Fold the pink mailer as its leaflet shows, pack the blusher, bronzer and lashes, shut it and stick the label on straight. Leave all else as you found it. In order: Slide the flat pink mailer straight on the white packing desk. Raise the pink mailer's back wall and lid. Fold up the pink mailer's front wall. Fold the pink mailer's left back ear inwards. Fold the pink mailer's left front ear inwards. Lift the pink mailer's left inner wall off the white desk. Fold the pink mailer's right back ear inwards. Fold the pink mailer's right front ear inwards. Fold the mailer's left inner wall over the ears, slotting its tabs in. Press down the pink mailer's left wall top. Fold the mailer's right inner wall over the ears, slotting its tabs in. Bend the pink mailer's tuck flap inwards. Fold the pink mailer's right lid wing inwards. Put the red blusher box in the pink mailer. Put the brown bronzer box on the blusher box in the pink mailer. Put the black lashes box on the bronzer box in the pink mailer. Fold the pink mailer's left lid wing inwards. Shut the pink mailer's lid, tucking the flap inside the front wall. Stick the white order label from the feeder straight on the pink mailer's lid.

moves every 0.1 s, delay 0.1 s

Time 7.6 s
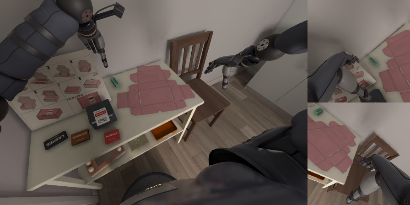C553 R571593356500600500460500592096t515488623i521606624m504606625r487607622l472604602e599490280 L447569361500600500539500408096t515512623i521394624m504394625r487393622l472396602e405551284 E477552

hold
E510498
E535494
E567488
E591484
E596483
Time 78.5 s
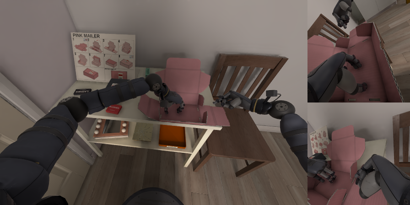C547 R577608349415553504500493600000t521544583i517551626m506544575r490540566l478538560e621601245 L525624349500600501402500479048t515486624i523424625m506421625r490460566l479461559e428582316 E506547

Rt496428506i506557478m499578519r493580533l492563538 Li500498501
Rt497446488i505529483m500555500r497575508l490583507 Li500497500
Rt497474486i503511491m500527492r502545490l493562482
Rt500491491m500510495r503518492l499527480 Li501496500
Rt501497497r503507496l502508491 Li501496500
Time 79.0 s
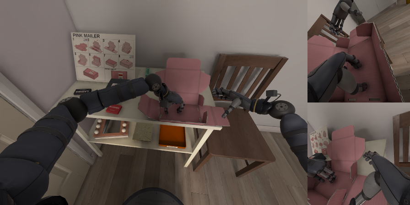C547 R577608349415553504500493600096t514466610i521628608m504626610r485624608l468617592e621601245 L525624349500600501402501479048t515485624i523424625m506420625r490460566l479461559e428582316 E506547

R500509512500498502500l502502498 Li501495501
R500522531502494505500
R493528539502492506500l500501500 Lt502500501i500495501
R483525533502493505500 Lt502500500
R476519521502496503500 Li500494500m500499501
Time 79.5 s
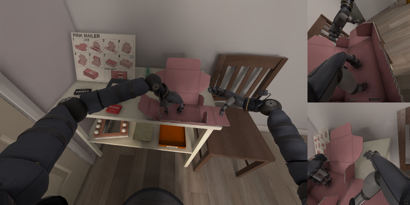C547 R575615359412548498493490599096t515464607i521629607m504631608r488631605l469625584e613605258 L525624349500600501402501479049t515485624i524423625m507420625r490460566l479461559e428582316 E506547

R471514511502499501500
R476510501 Li500493500
R487506489501500500500 Lt501501501
R496503482501500500500
R499502481
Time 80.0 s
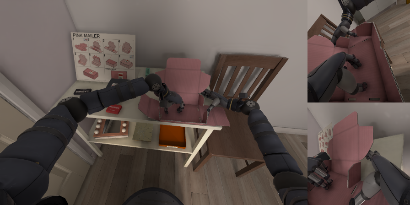C547 R563622362411546496489487599096t515464607i521629607m504631608r488631604l470624584e606610261 L525624349500600501402501479050t515485624i524420625m507420625r490460566l479461559e428582316 E506547

R498502481501500500500 Lt501501500m499500502
R497503481
R498503481501500501500 Li501497501
R498502481501500501500 Lt501501500
R496502485501503500500i500500501 Li501498501
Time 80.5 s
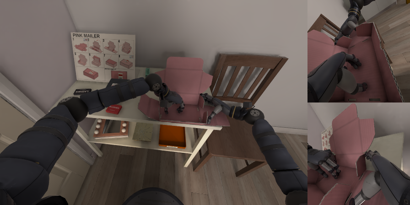C547 R562622351411546498490485598096t515464607i521630606m504631608r488631604l470624584e609613250 L525624349500600501402500479051t515486624i523419625m506421625r490460566l479461559e428582316 E506547

R493503491500508500500
R492502496499511500500i500498502 Li501498500
R492501500499512500500
R494499504498509504500i500497502 Li501499500
R497496507496504510500i500497502 Lm500498501
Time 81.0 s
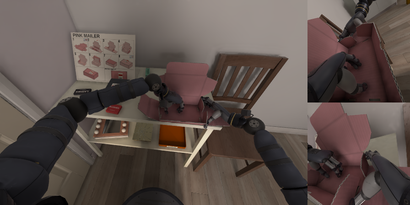C547 R558623346412546512505484599096t515464607i521631606m504631608r488631604l470624584e611614239 L525624349501600501402501479051t515486624i524419626m506421626r490460566l479461559e428582316 E506547

R498494508495501514500
R496493505495500515500t503500500 Lt501500500
R495495502497499514500i500501500 Li500499500
R495501500500499514500t506500500 Lt501499500
R495504500501500511500t508500500i501500500 Li501500500
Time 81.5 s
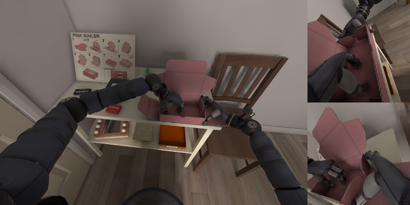C547 R557619348404526511510493599096t509464606i520630607m504631608r488631604l470625584e606618239 L525624349501600501402501479051t515487624i524420625m506421625r490460566l479461559e427582316 E506547

R494505500500500506500t509500500 Li501500500m499497501
Rt508500500i501499500 Li500501500
hold
hold
Rt505502501 L495492500499501501500t501502500i500498500m500493501
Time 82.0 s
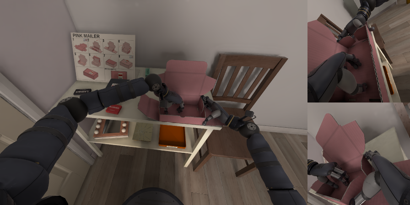C547 R557618348403519512510490599096t516463605i521630607m504631608r488631604l469625584e603620239 L525624349500600501402501479051t515486624i524419625m506421625r490460566l479461559e428582316 E506547

Rl500501498 L494470499499502500500t502503500e494482505
Rt502502501 L494453500500505497500t500503500m500497500
R498506499t500501501 L489452499500507496500t499501500m500502499
Ri501498501l499502497 L475462501500508497500
R498506500498500504500t499501501 L462473505500508497500
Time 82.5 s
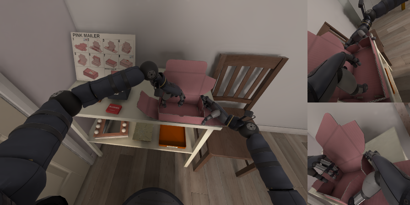C547 R556618347403519512510491599096t519464606i521630606m504631608r488631604l470624584e603620239 L521608348504600501401504486057t516489624i524418625m506416626r490460566l479461559e424575317 E506547

Rt498500501l499503496 L455482507500507498500
L452489508499507499500
Rt498501501i500499501 L451495508499506499500
R498506500t498501500 L451499507499505499500e469498484
Rt498501500l500500499 L451503506499505497500e469499482
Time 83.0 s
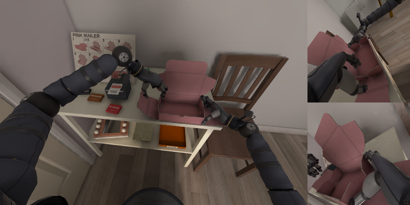C547 R556618347403519512511491599096t517464607i522629607m504631608r488631604l469626582e603620238 L500598351507600500400507498056t515489624i524417625m506417625r490460566l479461559e407573311 E506547

Rt498501500l500499500 L451506507500505494500
L451513507499506490500
L455516506499507488500
Rl499502497 L473512504499504492500
Ri500500501
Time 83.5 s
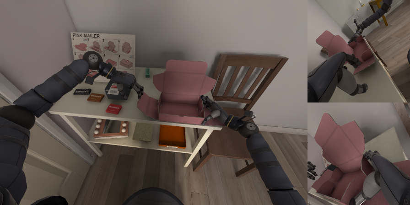C547 R556618347403519512511491599096t515464606i521629607m504631608r488631604l470625584e603620239 L473601354520598499402520508056t515489624i524417625m506417625r490460566l479461559e392577299 E506547

hold
Rl499502496
Rt500500501
Rl498503495
L500500501
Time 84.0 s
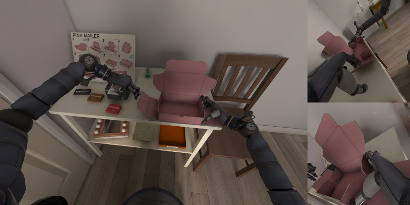C547 R556618347403519512511491599096t515464606i521630607m504631608r488631604l469625583e603620239 L469603354524597498404524510056t515489624i524417625m506417625r490460566l479461559e391577298 E506547

Ri500499500l498503495 L500499500
Rl498503495
Rt500500499
L500501501
Rl498502495
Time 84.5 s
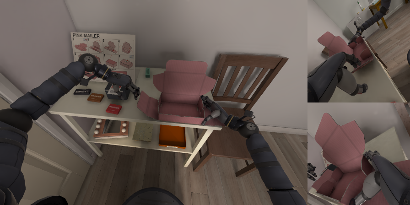C547 R556618347403519512511491599096t515463606i521630607m504631608r488631604l469626581e603620239 L469603354524597498404524510056t515489624i524417625m506417625r490460566l479461559e391577298 E506547

hold
Rt500501501r500497502l500499501 L500502501500501499500t500496500i500504500m500503500
Rt500506505i500496502m500498501r500494505l502494507 L500514504499501494500t500495500i500505500m500505500
Rt500512509i500493504m500496502 L500527506498501489500
Rt500517511i499490506m500494503l501497503 L505527505498501485500t501488499i500505500m500505499l500500499
Rt500513508i499493504m500496502 L513519502498501483500t500499500i500501500m500501500l500500501
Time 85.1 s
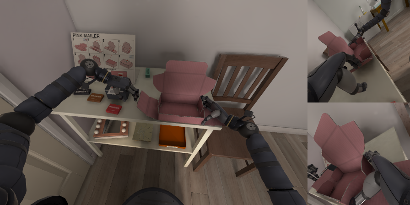C547 R556618347403519512511491599096t515466608i521627608m504629609r488626609l471620589e603620239 L469609355532595496406532511048t515485624i524422625m506421625r490460566l479461559e392582297 E506547

Rt500505504i500496503m500499501r500499501l499501499 L520508500498501484500l500500501
Rt501499500i500499501m500502500 L525499498498500486500e510513500
Rt501497498i500501500m500503499 L530495497498500485500m501497501
Rt501499500i500498502m500500501r499498502l499500500 L534495496497500482500
Rt500501501 L533498496497500482500
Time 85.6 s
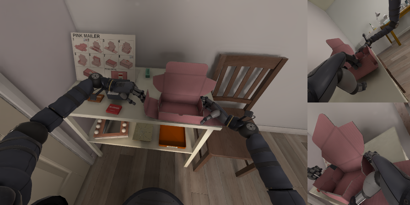C547 R557619347402518512510491599096t515469611i521627609m504627610r488624610l472619590e603621239 L481611354559580493421560511045t515483624i524423625m506423625r490459566l479461560e397592295 E506547

Rt500501501m500499501 L531502496498500484500
Ri501497502r500499501 L528502497499500490500m500500501
L525502497m500501500
Rt501500500i501498501 L523500497500500502500e506499506
Ri500499501r500499500l499500500 L522500498500500505500m499501500
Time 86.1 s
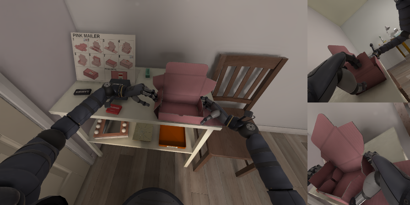C547 R556619347403519512511491599096t515468610i521626610m504626611r487622612l472618591e603621238 L497610352576564491437577509046t515483624i524423625m507422626r490459566l479461560e407602295 E506547

L522499498501500510500
L523499498502500516500
L520503499503500521500
Ri500499500 L517508500503500524500
L512510501503500525500m500498501
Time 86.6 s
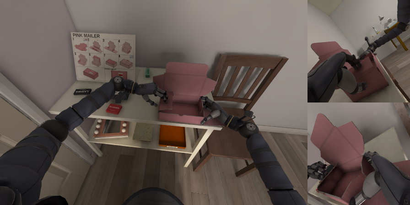C547 R557618347403519512511491599096t516467610i521626610m504626611r487621612l472618592e603620239 L508610351559580492421560511045t515483624i524423625m506424625r490459566l479461560e409595302 E506547

L508509501503500524500e508468520
L504505501502500516500e506478513
L501502501m501500500
Ri500500501 Lm501501500
hold
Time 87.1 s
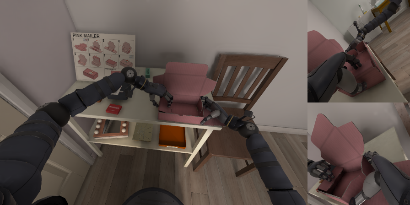C547 R556618347403519512511491599096t516467610i521626610m504626611r487622612l472618592e603620239 L510614351530595496406531513046t515483624i524423625m506421626r490459566l479461560e413583310 E506547

hold
hold
L500502503500501500500t500495500
L499503505
Ri500499500 L498504505500501498500
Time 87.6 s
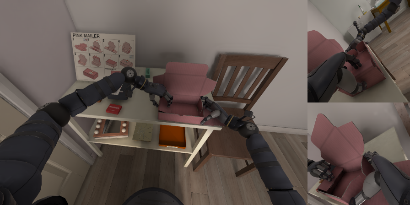C547 R556618347403519512511491599096t516467610i521627610m504626611r487622612l472617592e603620239 L510614352531595496406531513045t515481624i524423625m507421626r490459566l479461560e413583310 E506547

Rt500501500 L497505503499501496500t500494499i500504500m499505499l500500499
L496505502499500495500r500500499
L496504502499500494500i499505500m499506499l501500498
Rt500501501 L497503501499500493500t500496499m500504499r500500498
L498504501499500494500t500495499i499504499
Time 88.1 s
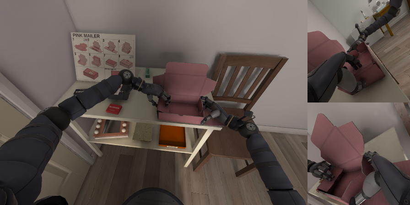C547 R556618347403519512511491599096t516467609i521626610m504626611r487622612l472618592e603620239 L509615352539592494409539514037t515477624i524425625m506425625r490460565l479461558e412587308 E506547

L498505501499500495500t500495500
L499507501t500496500
L499509501500500501500i500504500m500503500
L499510501500500504500
L499511501500500506500
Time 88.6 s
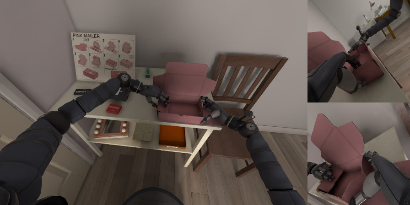C547 R556618347403519512511491599096t516467610i521626610m504626611r487622612l472618592e603620239 L508617353544590494411544514034t515474624i523425625m506425625r490460564l479461558e412590306 E506547

L499512501501500509500t499499500
L499513501501500510500
L499514501500500510500t500499500i500502500
L499515501499499510500
L498515501499499509500t501497499i500504499m500504499
